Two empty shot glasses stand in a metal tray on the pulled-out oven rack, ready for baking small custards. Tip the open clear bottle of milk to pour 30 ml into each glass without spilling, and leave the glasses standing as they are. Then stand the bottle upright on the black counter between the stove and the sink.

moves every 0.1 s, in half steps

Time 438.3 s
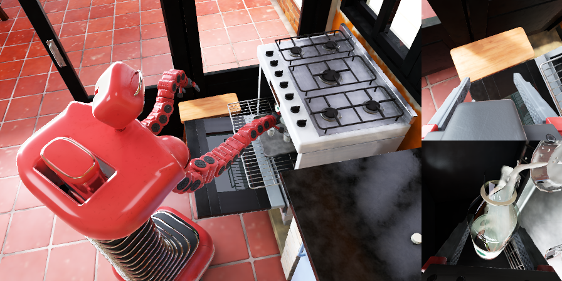C551 R580836560569539560461591486066e501801480 L444823609521587545598484485080e415783535

hold
hold
hold
hold
hold
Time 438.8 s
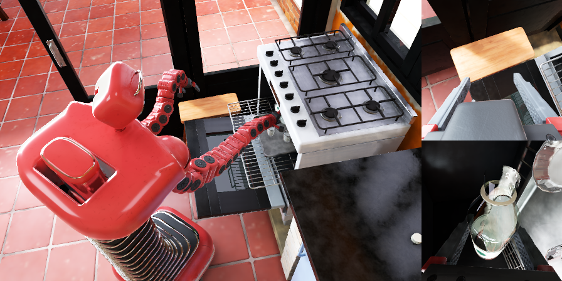C551 R580836560570540560461591484066e501800481 L444823609521587545598484485080e415783535

hold
hold
hold
hold
hold
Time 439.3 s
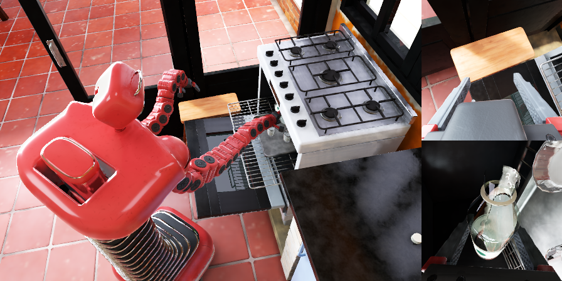C551 R580836560570540560461591484066e501800481 L444823609521587545598484485080e415783535

hold
hold
hold
hold
hold
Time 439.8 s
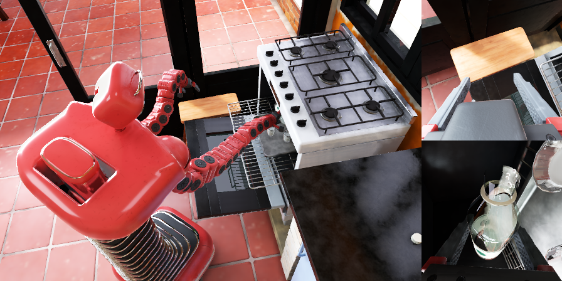C551 R580836560570540560461591484066e501800481 L444823609521587545598484485080e415783535

hold
hold
hold
hold
hold
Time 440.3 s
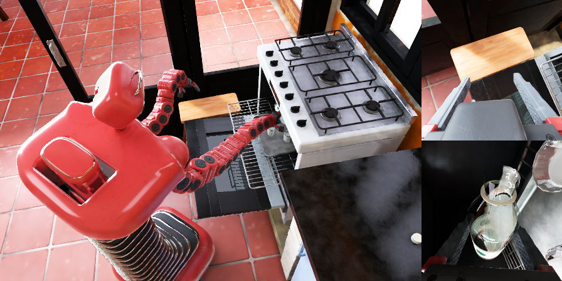C551 R580836560570540560461591484066e501800481 L444823609521587545598484485080e415783535

hold
hold
hold
hold
hold
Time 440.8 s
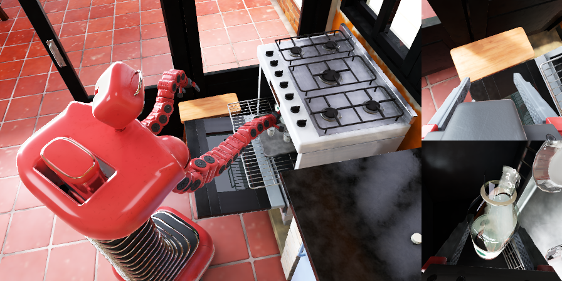C551 R580836560570540560461591484066e501800481 L444823609521587545598484485080e415783535

hold
hold
R494492494497500499500
R488486488493502500500
R480478479485506498500
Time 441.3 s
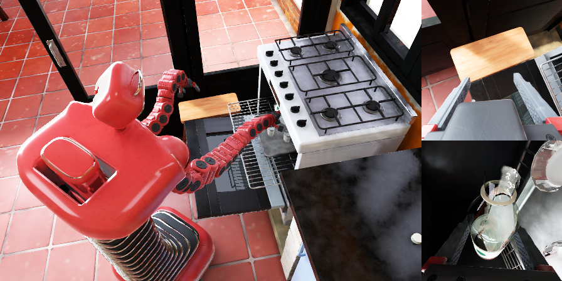C551 R580835559570542558461590482066e501800480 L444823609521587545598484485080e415783535

R473470470479510496500 L499496498
R462468460471512494500
R456464454466516494500
R457458451463518492500
R457460451462520490500
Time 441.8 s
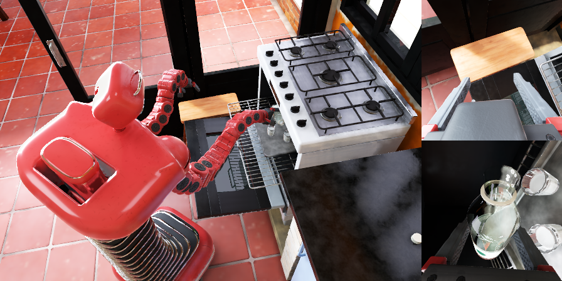C551 R571828549576552539461585464066e489800483 L444823609521587545598484485080e415782535

R457460451461522489500
R459460450462522488500
R460460449462524488500
R464460447461524486500
R465460449461524486500
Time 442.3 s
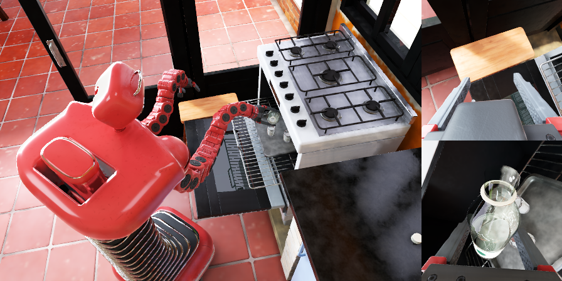C551 R563821539585552512461575447066e477797491 L444823609521587545598484485080e415782535

R465462449461522486500
R465462446461522486500
R465462446463522485500
R464458444461524486500
R468456442462524488500
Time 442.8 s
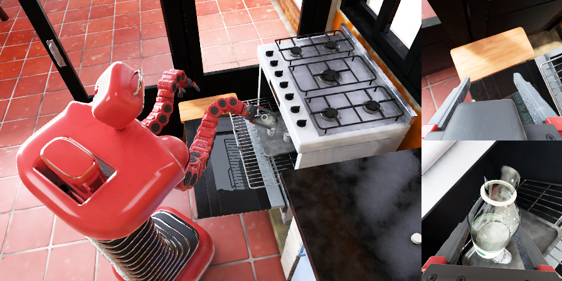C551 R554812526589540479457559432066e469794498 L444823609521587545598484485080e415782535

R467452441462524488500
R469452437462524490500
R470446434462524490500
R473438428462524495500
R473432423461524498500
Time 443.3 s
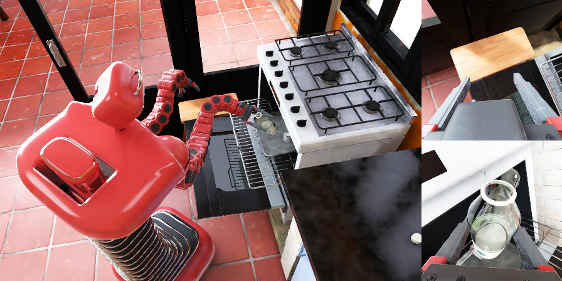C551 R548801512585525454448540425066e464792502 L444823609521587545598484485080e415782535

R475426415463526501500
R479418410464526503500
R483416405466526506500
R488428421473522505500
R492446440481518504500
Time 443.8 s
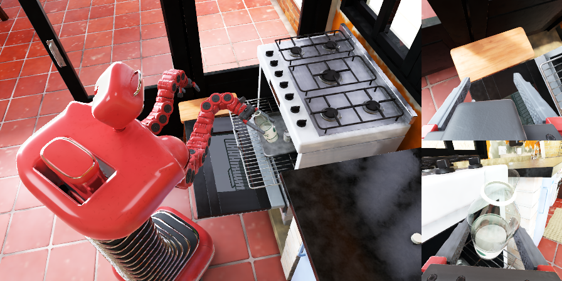C551 R544785493574515435433519428066e465791501 L444823609521587545598484485080e415782535

R496458454486514504500
R496460458489510504500e508484498
R497456453489510502500e507480491
R499438436488514503500e510468482
R500420414485518507500e520460474 L499496498
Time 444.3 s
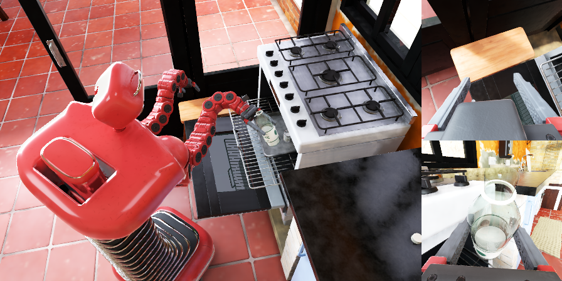C551 R543775482567510426426510434066e467788499 L444823609521587544597484485080e415783535

R506414401486518508500e533462469
R509412399487518505500e539468465 L499498498
R514412398489518504500e546468463
R519416400492516502500e547464462 L501498497
R525420398497514502500
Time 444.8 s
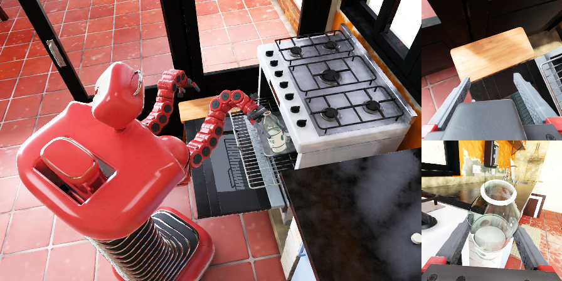C551 R547756460556507418417501444066e476779491 L444823609521587545598484485080e415783535

R530424398498512501500
R536428397501512502500e561458459 L499496498
R542434398505510504500e568456462
R548442397511510507500e573446466
R551450395518508510500e567430464
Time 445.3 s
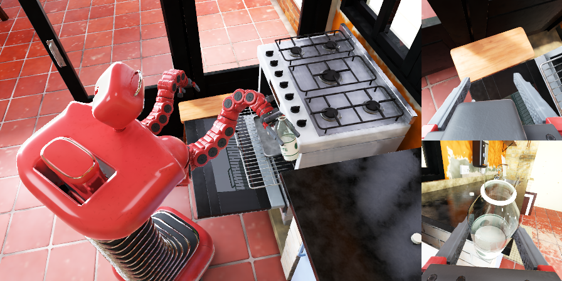C551 R555743440549512414413500451066e490768482 L444823609521587545598484485080e415783535

R554460391524508513500
R555470390530506515500
R558480391533504515500
R562490393535502516500
R563498392533500515500e565404433 Le499500503
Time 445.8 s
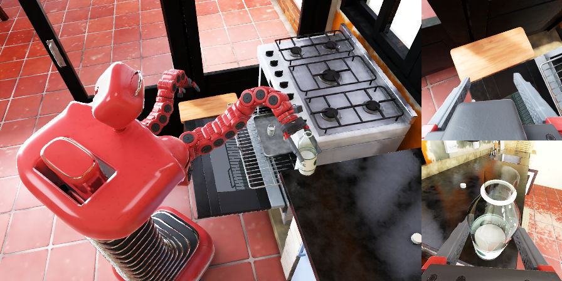C551 R569737412539540417410500457066e503743473 L444823609521587545598484485080e415783535

R563502392529500513500e577424421 Le498500501
R560504394525500511500e579446413
R558508398521500508500e573458412 L499498498
R550518412515498505500e564486420
R541530429509498504500e549510433
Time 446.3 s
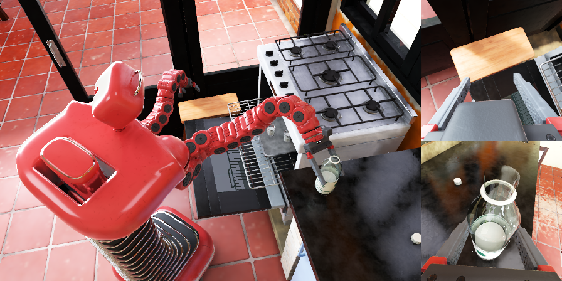C551 R583739390535557426410500457066e520730454 L444823608521587545598484485080e415782535

R527540451e532530455 Le498500504
R516540469503500501500
R507532484
R501520490 L496496500
R498510497
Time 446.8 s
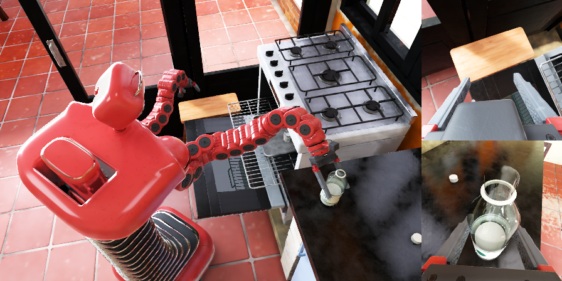C551 R586747384535558426410500457066e524735447 L445823608521587545598484485080e415782535

L497498499
hold
hold
hold
hold
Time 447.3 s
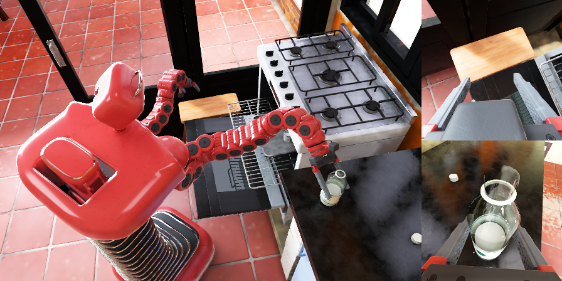C551 R586748384535558426410500457066e524736447 L445823608521587545598484485080e414782535

hold
hold
R496498500
hold
hold
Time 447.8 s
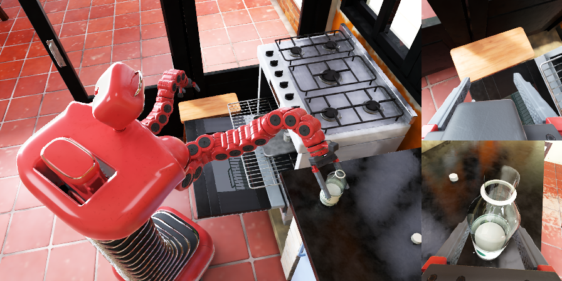C551 R586748384535558426410500457066e524737447 L445823608521587545598484485080e414782535

hold
R497496499
R497500499
R497504499
R497508499
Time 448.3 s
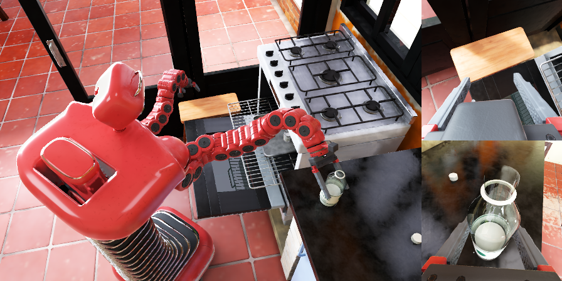C551 R586749384535558426410500457066e524737447 L445823608521587545598484485080e414782535

R497510499
R497496499
hold
hold
hold
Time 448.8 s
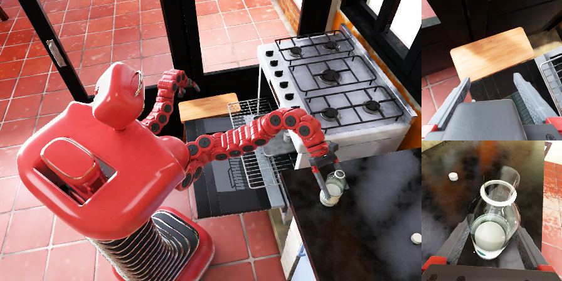C551 R586749384535558426410500457066e524737447 L445823608521587545598484485080e414782535

hold
hold
R497498499500500500515
hold
R497498499
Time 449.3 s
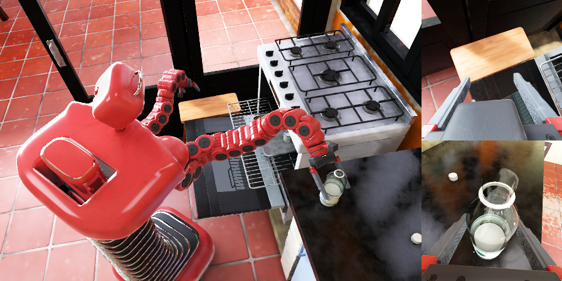C551 R586749384535558426410500457080e524737447 L444823608521587545598484485080e414782535

hold
R498496504
R493496511
R484492528497500499500
R475490548e478508541 Le499500503
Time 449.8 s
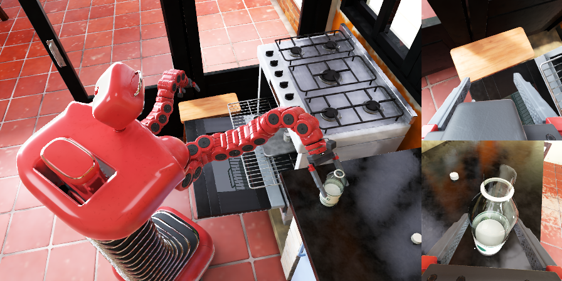C551 R584748387535557426410500457080e523738448 L444823608521587545598484485080e414782535

R466488567496500498500e469506558
R458486581496500498500e458500567
R455486585495500499500e457500572
R461486582e461500568 Le499500503
R467488566496502500500e467496557 Le498500501
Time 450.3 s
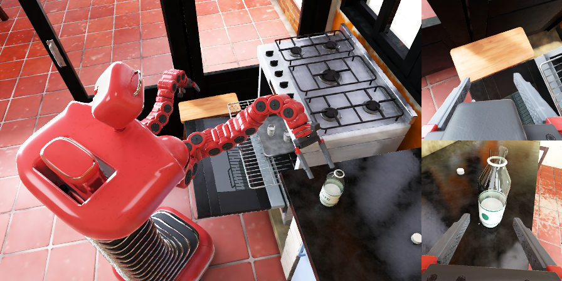C551 R576745405537554424410500457080e514739462 L444823609521587545598484485080e415782535

R477492544497502499500e475494543
R485494525e481490527
R492496510
hold
hold
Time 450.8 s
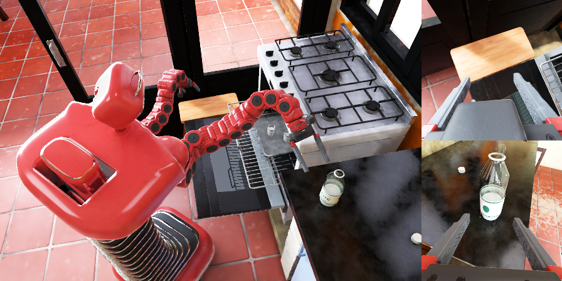C551 R574745410536554424410500457080e510738467 L444823609521587545598484485080e414782535

hold
hold
hold
hold
hold
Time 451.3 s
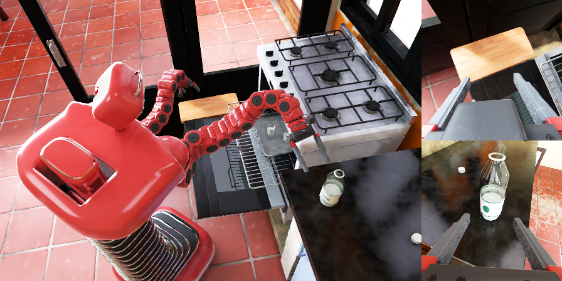C551 R574745410536554424410500457080e510737467 L444823609521587545598484485080e414782535

hold
hold
hold
hold
hold
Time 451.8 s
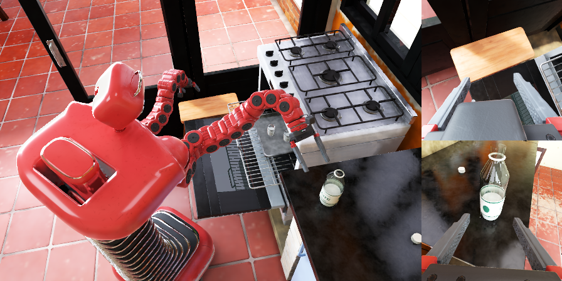C551 R574745410536554424410500457080e510737467 L444823609521587545598484485080e414782535

hold
hold
hold
hold
hold
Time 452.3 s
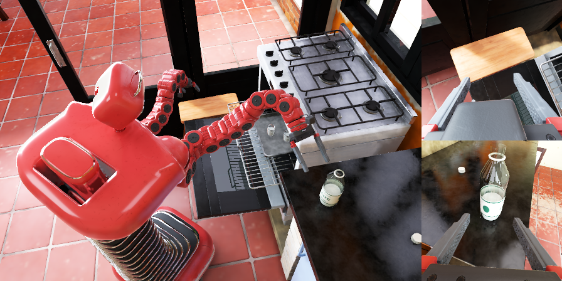C551 R574745410536554424410500457080e510737467 L444823609521587545598484485080e414782535

done
